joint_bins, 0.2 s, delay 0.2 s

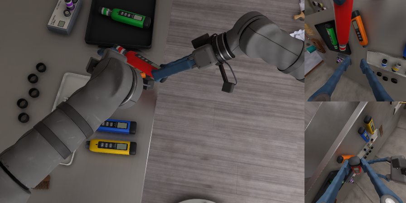R joints 56 31 -52 93 103 -72 46, 618 -7 119, 24 74 -63, -41 66 63, 34. L joints 91 32 -97 95 -153 84 -84, 701 138 124, 64 5 -77, -58 69 -43, 34. Camera 326 143 798, 31 -13 -94, -37 -93 1

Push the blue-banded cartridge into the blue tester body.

137 114 125 100 119 125 96 50 135 119 111 115 139 142 125 70
